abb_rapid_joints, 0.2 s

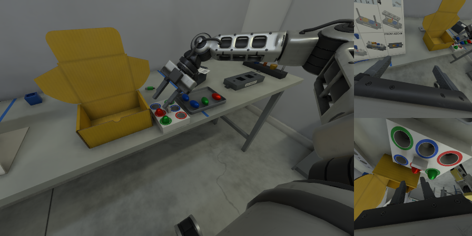R joints 110 58 -112 97 -41 58 80, 466 -164 86, 4 70 -71, -83 -37 -42, 37. L joints -26 62 85 138 -68 91 7, 284 336 218, 72 -38 -58, -45 -89 2, 110. Torso joints 256. Base. Head -28 42. Camera 114 -39 336, 66 -35 -67, -47 -88 0
T_ROB_R: MoveAbsJ [110.2,58.2,-112.2,97.5,-41.2,58.2,80.2], vmax, fine, tool0;
T_ROB_R: g_MoveTo 37.4;
T_ROB_L: MoveAbsJ [-25.9,61.5,85.1,138.2,-68.4,90.7,6.5], vmax, fine, tool0;
T_ROB_L: g_MoveTo 110.0;
Set_torso [256.2];
Set_base [0.0,0.0,0.0];
Set_head [-28.0,41.9];

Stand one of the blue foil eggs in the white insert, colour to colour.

T_ROB_R: MoveAbsJ [106.1,59.0,-106.7,97.5,-44.2,59.7,54.8], vmax, fine, tool0;
T_ROB_L: MoveAbsJ [-25.9,61.4,85.1,138.3,-68.4,90.7,6.5], vmax, fine, tool0;
Set_base [0.1,0.1,0.0];
